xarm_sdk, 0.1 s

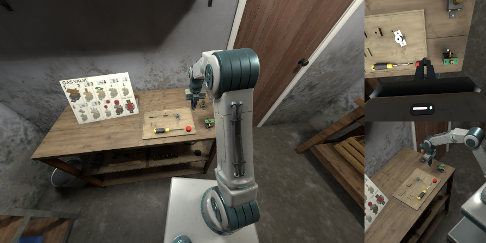R 577 123 160, 0 0 -100, 20 -98 0, 6. Camera 0 156 691, 64 4 -77, 7 -100 0
arm.set_servo_cartesian([576.8, 122.8, 160.1, 179.9, -0.1, 11.4])
arm.set_gripper_position(50)

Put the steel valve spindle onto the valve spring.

arm.set_servo_cartesian([562.9, 64.8, 158.0, 179.7, 0.0, 11.4])
arm.set_gripper_position(30)
